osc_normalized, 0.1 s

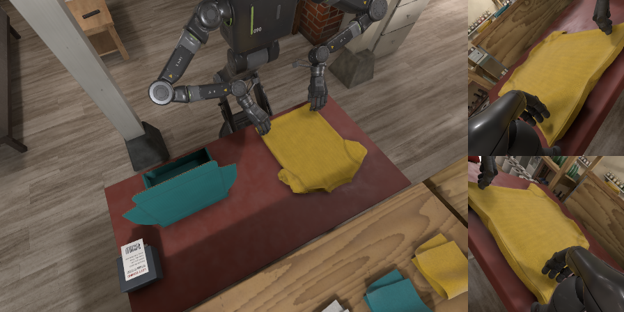R 304 -138 24, 9 4 -99, 92 39 10, 47, tips 15 16 124, 21 78 126, 4 78 125, -13 78 122, -28 81 109. L 303 143 25, 9 -4 -99, -91 39 -10, 47, tips 15 -16 125, 21 -78 125, 4 -78 125, -12 -78 121, -28 -81 109. Base. Camera 852 -498 932, -45 17 -88, 44 90 -5

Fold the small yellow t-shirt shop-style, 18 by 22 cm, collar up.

[-0.007, 0.000, 0.079, 0.000, 0.000, 0.000, 0.02, 0.000, 0.000, 0.000, 0.000, 0.000, 0.000, 0.000, 0.000, 0.000, 0.000, 0.000, 0.000, 0.000, 0.000, 0.000, -0.007, 0.007, 0.084, 0.000, 0.000, 0.000, 0.02, 0.000, 0.000, 0.000, 0.000, 0.000, 0.000, 0.000, 0.000, 0.000, 0.000, 0.000, 0.000, 0.000, 0.000, 0.000, 0.000, 0.000, 0.000]
